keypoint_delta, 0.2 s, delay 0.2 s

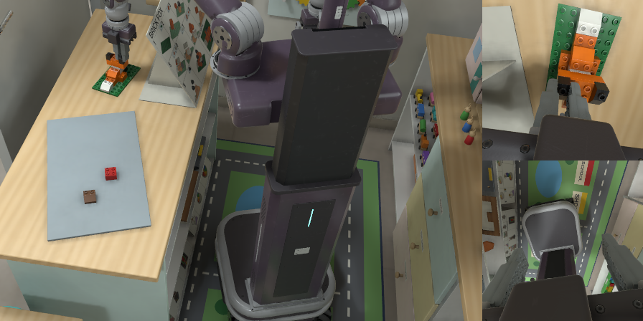R 298 1106 1478, 0 100 0, 98 0 18, 94. L -314 1188 1476, 0 100 0, -93 0 36, 14. Base. Camera 2065, 5 75 66, 100 -6 0

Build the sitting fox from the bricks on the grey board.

R500500500499500501499500501 L500505500514501495488501505 B500500500
